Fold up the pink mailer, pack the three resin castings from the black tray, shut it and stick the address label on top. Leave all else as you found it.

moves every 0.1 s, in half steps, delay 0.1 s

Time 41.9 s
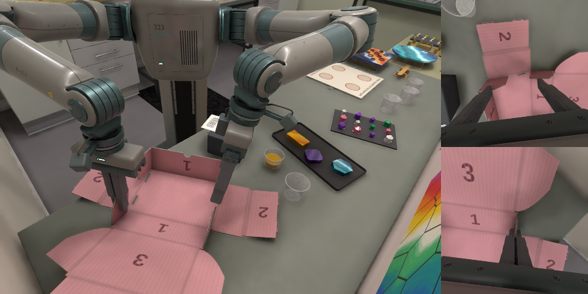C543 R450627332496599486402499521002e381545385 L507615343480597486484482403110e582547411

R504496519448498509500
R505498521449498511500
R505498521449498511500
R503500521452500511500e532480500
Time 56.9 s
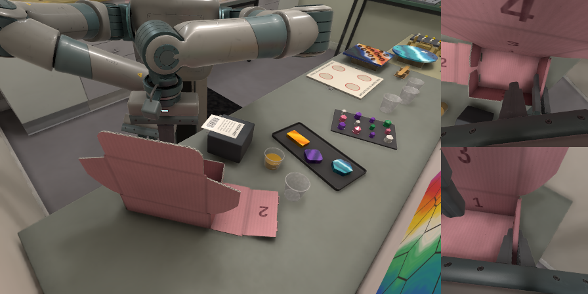C543 R453631352485571431402500520009e389546384 L479608351496600500401495490000e550544397

L647504468501514503500
L646502466499514504500
L647502464499514504500
L647502464499514504500
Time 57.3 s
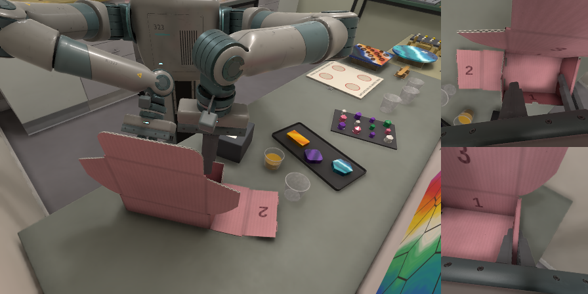C543 R453631352485571431402500520009e389546384 L501608346493600501400493497000e567547403

L645504463499516504500e565520532
L645504463501516503500
L645504463501514503500
L643512463499514502500
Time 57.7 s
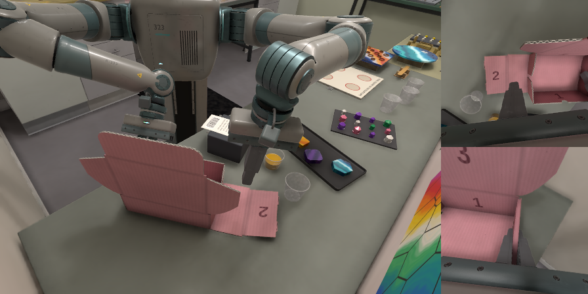C543 R453631352485571431402500520009e389546384 L524609340490599502401490506000e579550408

L634528465498514503500
L607564473498514503500
L577598482499514504500
L542626492499514504500
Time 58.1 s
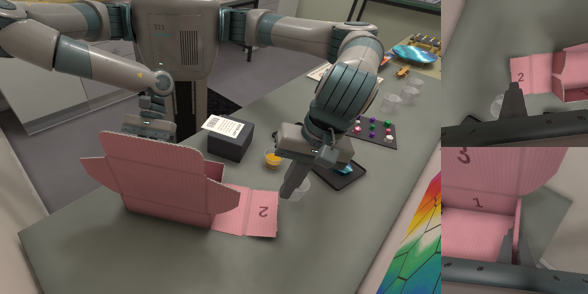C543 R454631352485571431402500520009e389546384 L544615335488599502402488513000e585555412

L517634497501514503500
L502602501499510502500
hold
hold
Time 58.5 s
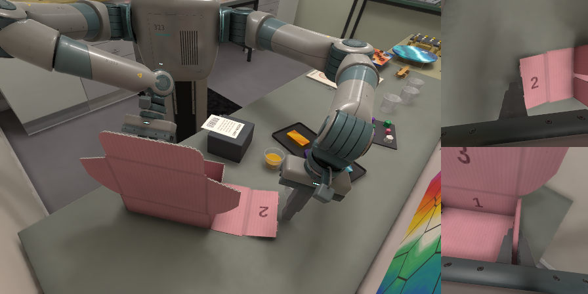C543 R454631352486571431402500520009e389546384 L548634334486599503403486520000e588566412

hold
L499500502
hold
hold
hold
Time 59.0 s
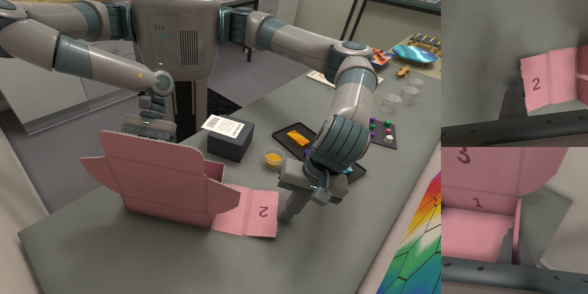C543 R454631352486571431402500520009e389546384 L548635334486599503403486520000e588567412

R498498503
R498496506 L496498502
hold
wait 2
L483508510e495500497
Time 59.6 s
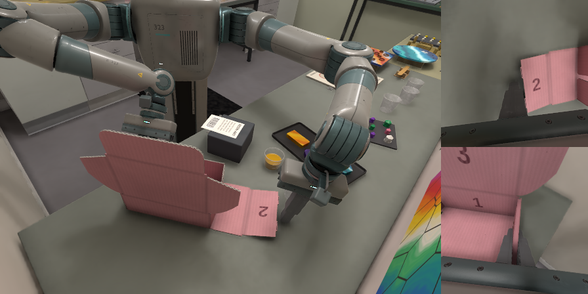C543 R454631352485571431402500521009e389546384 L548635334486599503403486520000e588567412

L472512517501498503500
L470490516503498514500
L476456510506498531500
L467426509508500542500
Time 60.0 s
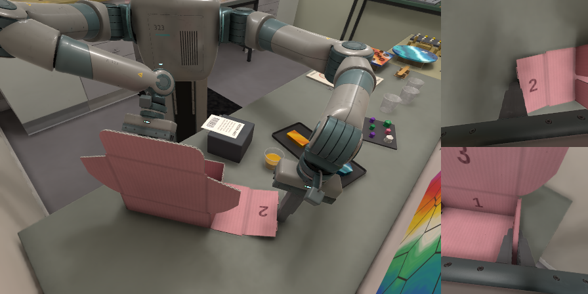C543 R454631352485571431402500520009e389546384 L545636335485599503403484520000e589567412

L452420514508500549500
L439460515501498549500
L438504514491492545500
L454498508477486535500
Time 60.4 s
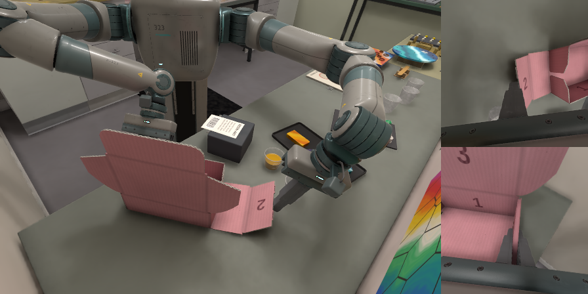C543 R453631352485571431402500520009e389546384 L539626337462592506409462518000e591568414

L473464504467480524520
R499498502 L480436501460476516500
L472432505456474511532e567492572
L443440510456474511500e556490564
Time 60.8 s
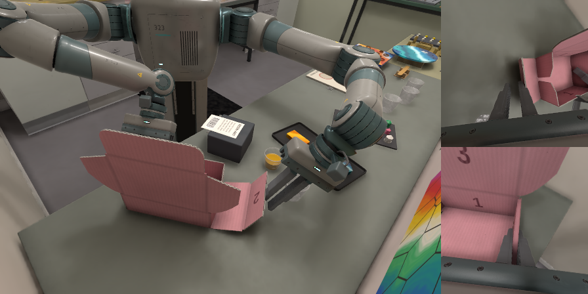C543 R454631352486571431402500520009e389546384 L534624337449585489415451517020e601573423

L415446515456474511532
L395462521457476510500
L386482522457476510500
L396494522460478509500
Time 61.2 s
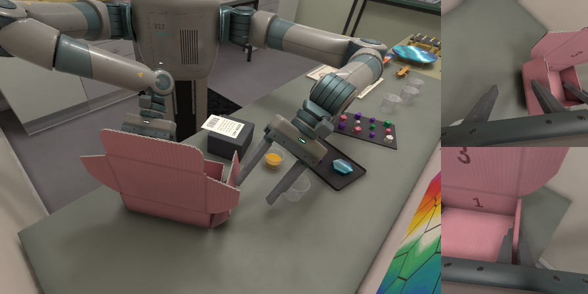C543 R453631352485571431402499520009e389546384 L524615338448577462415450516080e609571432

L410500519464482510500
L426502517474488507500
L436506517485494504490
L451516513492500497500e479512474
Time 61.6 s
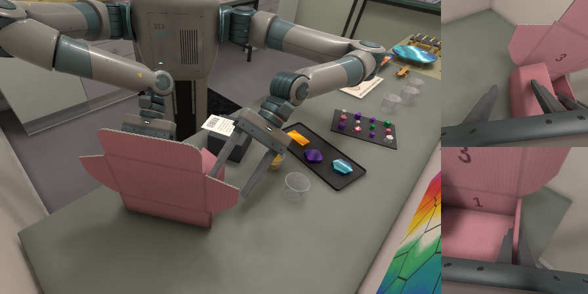C543 R453631352485571431402500520009e389546384 L510615341451565442415450516080e609574433

L468532508496500488481e474502468
Re499506502 L482542505496500473500e470498463
L492548502492500461493e464492454
L494548501492500451500e452490446
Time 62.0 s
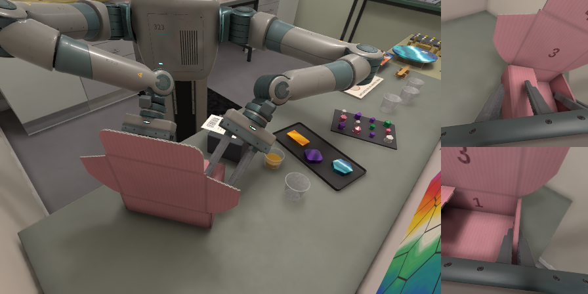C543 R453631352485571431402500520009e389546384 L503618342453564439413454518051e606575429

L497546501490500447497
L496542502491500446500
L497538501491500446500
L502530501491500446500
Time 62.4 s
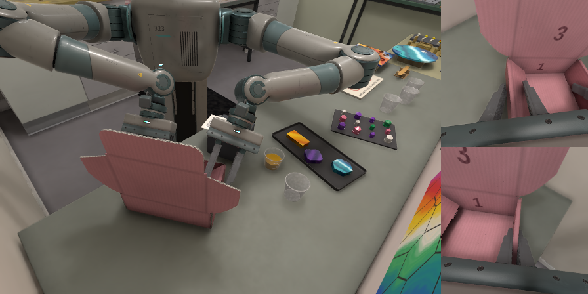C543 R453631352485571431402499520009e389546384 L502626342471571436404479520041e599574421

L508522498490498447500
L513512499491498460500
L516506498493498474496
L516500498498500489500
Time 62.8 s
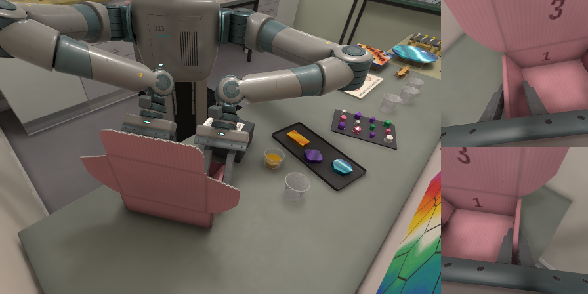C543 R453631352485571431402500520009e389546384 L503630342491573432402506520041e590571413

L514496497500500500487
L510494499502500508500
L508498498503498509500
L506498499503498507490
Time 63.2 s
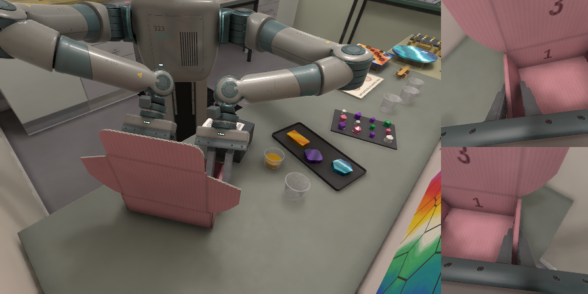C543 R454631352486571431402500520009e389546384 L504630342492573432402508521027e590570413

L503498499501498503490
L503500499498498499490
L503498499499498497490
L503500499499498494492
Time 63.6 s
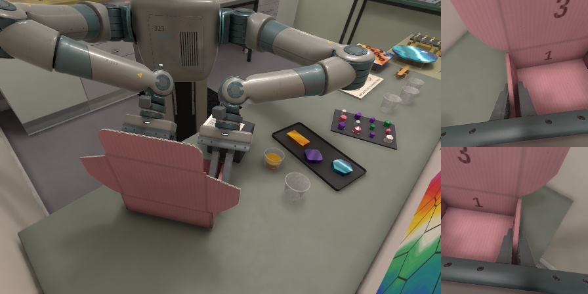C543 R454632352486571431402500520009e388546384 L505630342488573433402503521017e592571415

L503500499499498494492
L503500499499498494493
L502502501499498494494
L502500501499498494495
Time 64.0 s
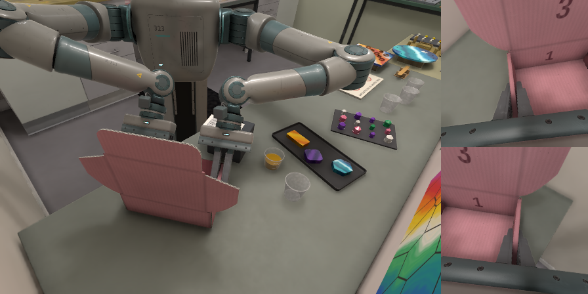C543 R453632352486571431402500520009e388546384 L505630342488573433402502521011e593571415

L502502501499498494495
hold
hold
L499500502
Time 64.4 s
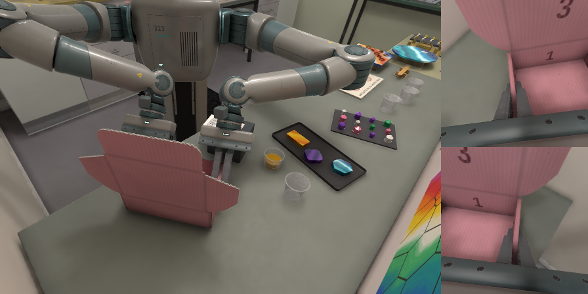C543 R453632352486571431402500520009e388546384 L505630342488573433402502520009e593571415

hold
L499500502
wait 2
R501496503500502500519 L499502502500498500500
R499490504503502499500 L497504501501498506500
R503464517512500496500
R504432529525500495500e465444520
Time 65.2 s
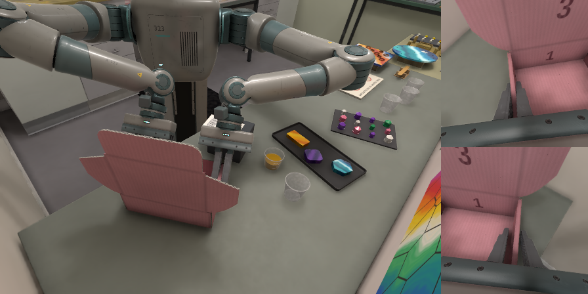C543 R454631352485571431402500521028e388545384 L505630342487573433402501520009e593572416

R505404542534498492500
R511394544540502491500
R546410528553516482500
R586432505564536476500
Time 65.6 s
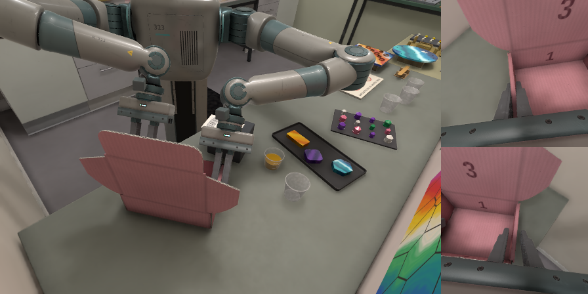C543 R454619357488581442402500520028e383537388 L505630342487573433402500520009e593572416

R617452487573550470500
R629466476574556468472
R634476470566550470500
R633486460556542475500e630552479
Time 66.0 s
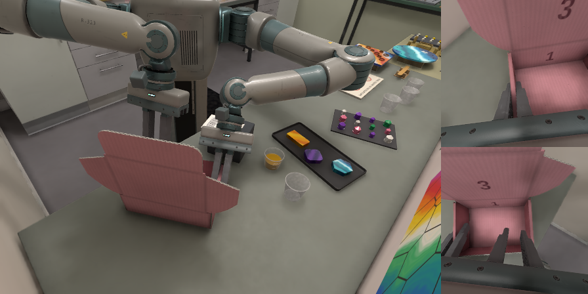C543 R469610356491597477409501542020e392537386 L505630342487573433402500519009e593572416

R635496453537530481500
R634502448
R623520446
R605542445
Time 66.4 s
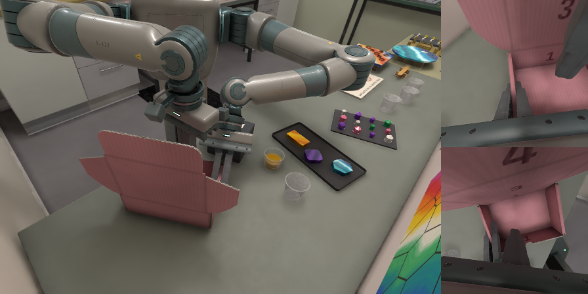C543 R490609350500600504419498558000e413544384 L505630342487573433402500519009e593572416

R571552456 L499500502
R538552472 L499502502
R512554486 L499504502
R502562494e509538494 L498506503
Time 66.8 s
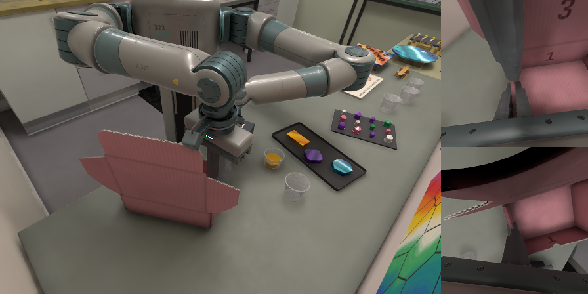C543 R504615343500600505420498559000e432551385 L505630342487573433402500519009e593572416

R498554499498500499500e504530493
hold
R498552499
hold
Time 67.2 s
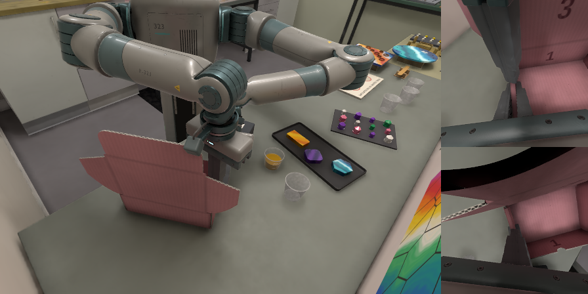C543 R504618342501600503420499559000e432553385 L505630342487573433402500519009e593572416

hold
hold
hold
hold
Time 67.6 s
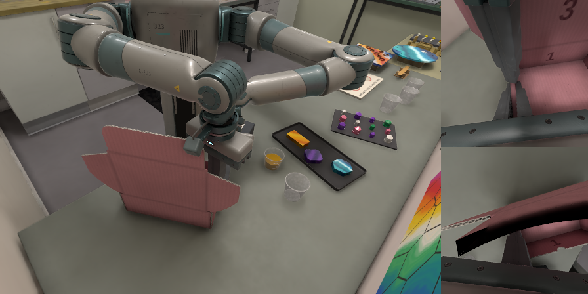C543 R504618342501600503420499559000e432553385 L505630342487573433402500519009e593573416

L499504502502500501513
hold
R498548499 L500500500500500500500
hold
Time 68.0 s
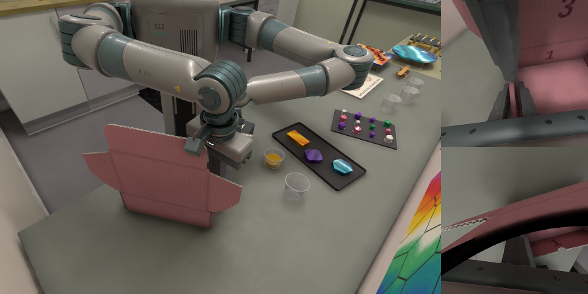C543 R505618342502600503420500559000e432553385 L505631342486573433402500520022e593573416

hold
L499500497
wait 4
L501502496
L501504496
hold
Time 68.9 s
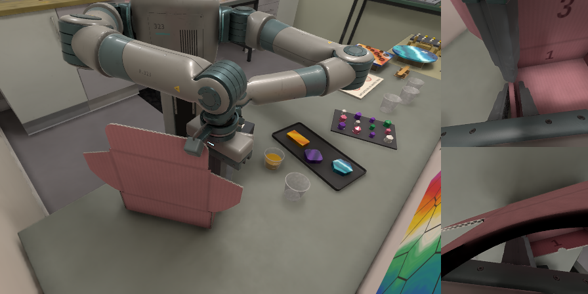C543 R505618342502600503420500559000e432553385 L505631342486573433402500520022e593573416

L501504496
hold
hold
hold
R495506504 L498500499500500500478
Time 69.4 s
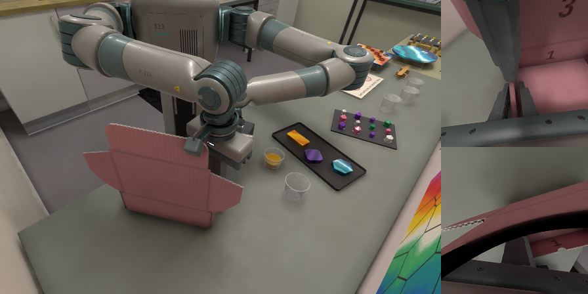C543 R505618342502600503420500559000e432553385 L505631342486573433402500520022e593573416

R491466510501498503500
R467436524501492503500 L498492499
R439416536500484500500e425440497 L499484502500498500500
R406424550498472499500 L504482512500488500500
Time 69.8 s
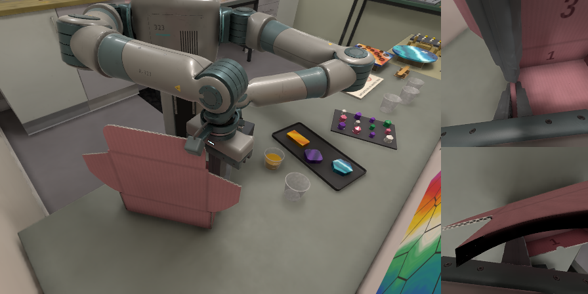C543 R504616343501600503419498558000e431551385 L505631341486573433402500520009e593573416

R385450556498460499500 L508484524500478500500
R374472550500450500500 L513492531500470500500
R369484537499444502500 L517498533500466500500
R366486521499442502500 L517500536500464500500
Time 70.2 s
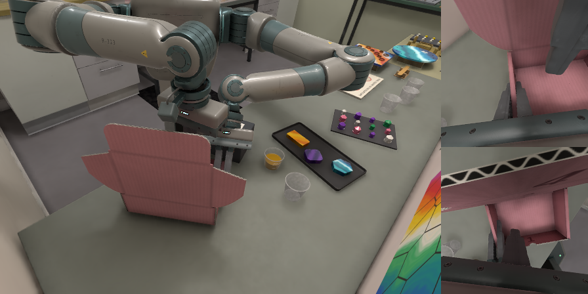C543 R489606350501600502410500543000e411543384 L507629344492573432401500511009e592572415

R364484505499442502500e377502507 L517500536500462500500
R364482488500442500500e387504511 L513498538500462500500
R364482476500444500500e395506513 L511500534498464499500
R364482473500452500500e397510517 L507504526500474500500
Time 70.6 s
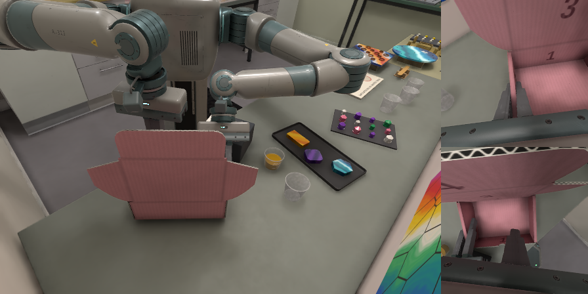C543 R469604351500600501401500513000e391543385 L509629349506573432400499491009e588572412

R361482477499464502500e396512522 L502510516
R359482480499474502500e397508527
R358482482499478502500e399508531 L499506504500498500519
R358482482497480501500e402508535
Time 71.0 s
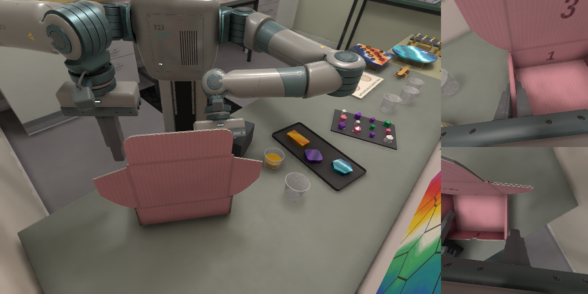C543 R447601347500600501400500491000e374544388 L510631352513573433402500480009e584573409

R364482483500482500500e408512537
R400486488500486500500e436508527
R441492494
L502500501
